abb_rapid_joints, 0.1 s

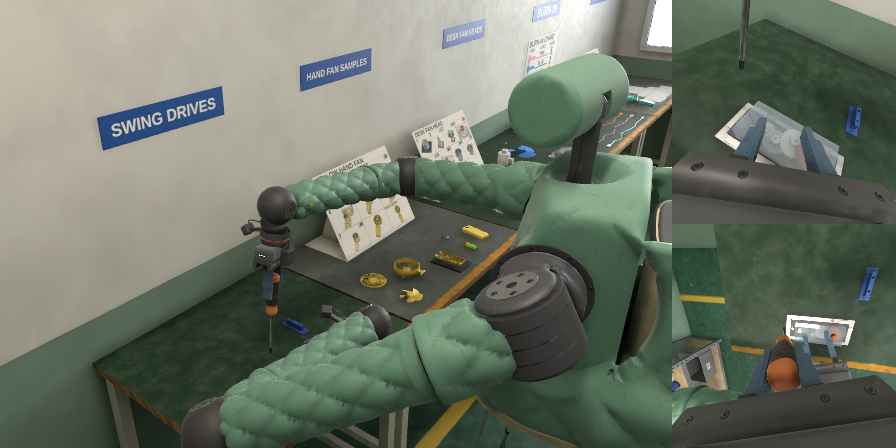R joints 74 34 -76 114 -99 89 74, 676 -7 251, 1 18 -98, 6 -98 -18, 29. L joints 62 22 -103 120 3 -103 -74, 620 -56 65, 81 11 -57, 13 -99 0, 48. Torso joints 737. Base. Camera 14 1001 1022, 39 -80 -45, -90 -44 0
T_ROB_R: MoveAbsJ [73.6,34.3,-75.9,114.4,-99.3,89.2,74.3], vmax, fine, tool0;
T_ROB_R: g_MoveTo 29.1;
T_ROB_L: MoveAbsJ [61.9,22.0,-102.5,120.0,3.1,-103.4,-73.5], vmax, fine, tool0;
T_ROB_L: g_MoveTo 48.3;
Set_torso [737.5];
Set_base [0.0,0.0,0.0];

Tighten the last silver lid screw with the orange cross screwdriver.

T_ROB_R: MoveAbsJ [72.8,35.6,-75.0,114.0,-98.3,86.3,48.4], vmax, fine, tool0;
T_ROB_R: g_MoveTo 0.5;
T_ROB_L: MoveAbsJ [61.9,22.0,-102.5,119.9,3.3,-103.3,-73.6], vmax, fine, tool0;
